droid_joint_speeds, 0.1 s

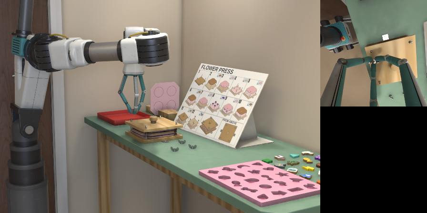R joints 105 56 -91 125 -83 92 -67, 396 -163 102, 0 0 -100, 71 -70 0, 10, tips 0 -11 200, 10 5 199, -11 6 200. Torso joints 259. Base. Camera -489 -1997 518, 47 86 -19, 88 -48 0

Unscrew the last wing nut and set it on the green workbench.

[0.21, 0.58, -0.25, -0.13, -0.01, -0.01, -0.29, 1.00, 0.000, 0.000, 0.000, 0.000, 0.000, 0.000, 0.000, 0.000, 0.000, -0.001, 0.000, 0.000, 0.00]
